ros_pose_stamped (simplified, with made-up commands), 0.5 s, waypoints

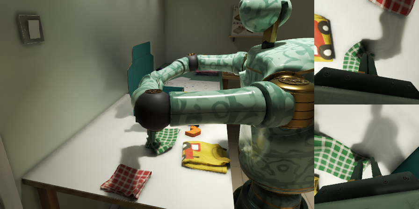R 532 -111 812, 0 -2 -100, 70 -71 1, 23. L 494 69 838, -1 0 -100, 100 0 -1, 2. Base. Camera 284 767 1266, 24 -90 -37, -97 -26 0
right_pose: {position: {x: 0.5319, y: -0.1106, z: 0.8120}, orientation: {x: 0.926, y: 0.378, z: -0.004, w: 0.008}}
right_gripper: {position: 0.0230}
left_pose: {position: {x: 0.4941, y: 0.0695, z: 0.8380}, orientation: {x: -0.706, y: -0.709, z: 0.005, w: 0.003}}
left_gripper: {position: 0.0019}
base: {forward: 0.0000, left: 0.0000, turn_left: 0.000}

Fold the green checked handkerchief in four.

right_pose: {position: {x: 0.5356, y: -0.1081, z: 0.8109}, orientation: {x: 0.981, y: 0.192, z: -0.003, w: 0.005}}
left_pose: {position: {x: 0.4941, y: 0.0695, z: 0.8379}, orientation: {x: -0.706, y: -0.709, z: 0.006, w: 0.003}}
left_gripper: {position: 0.0000}
